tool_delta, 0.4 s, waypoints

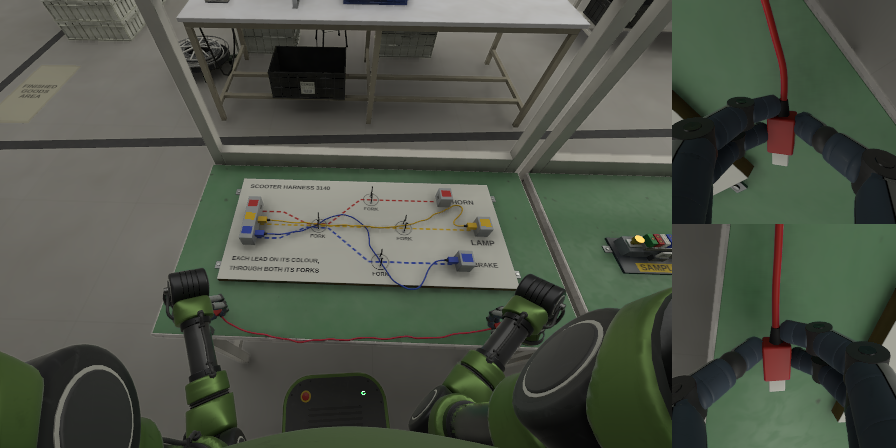R 459 849 198, -5 97 25, -32 -25 91, 12, tips 0 -22 144, 12 5 145, -12 9 146. L -348 847 233, 15 96 22, -75 26 -61, 11, tips 0 14 144, 12 -11 146, -12 -17 146. Base. Camera 901, 0 84 54, 100 0 0

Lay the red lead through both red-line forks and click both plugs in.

R460552485485498507488t500519492i500488493m500484493 L492472478514485465489t500480491i500516493m500516493 B500500500
